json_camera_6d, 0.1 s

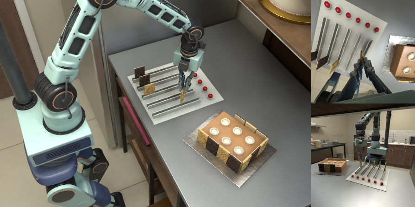R 113 -65 1385, -4 67 74, 90 35 -27, 7. Base. Camera 1140, 1 -64 -77
{"arm": {"position": [0.113, -0.065, 1.385], "rotation": [0.435, -0.660, 0.613, 0.900, 0.346, -0.266], "gripper": 0.007}, "base": [0.000, 0.000, 0.000]}

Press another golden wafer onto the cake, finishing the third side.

{"arm": {"position": [0.175, -0.058, 1.384], "rotation": [0.061, -0.751, 0.657, 0.998, 0.040, -0.048], "gripper": 0.008}, "base": [0.000, 0.000, 0.000]}
